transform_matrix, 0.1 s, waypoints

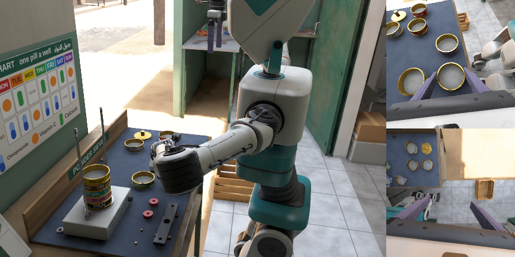R 373 -415 1279, 0 0 -100, 0 -100 0, 128. L 338 138 898, 9 -57 -82, -99 -16 0, 82. Base. Camera -41 1078 1596, 29 -86 -43, -94 -33 3
right matrix: 1.000 0.000 0.000 0.373 0.000 -1.000 0.000 -0.415 0.000 0.000 -1.000 1.279; gripper: 0.128
left matrix: 0.133 -0.987 0.090 0.338 -0.808 -0.161 -0.567 0.138 0.575 0.003 -0.818 0.898; gripper: 0.082
base: 0.000 0.000 0.000

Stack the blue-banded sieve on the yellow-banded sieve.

right matrix: 1.000 0.000 0.000 0.373 0.000 -1.000 0.000 -0.414 0.000 0.000 -1.000 1.279
left matrix: 0.146 -0.984 0.101 0.338 -0.806 -0.177 -0.565 0.138 0.574 0.001 -0.819 0.920; gripper: 0.072
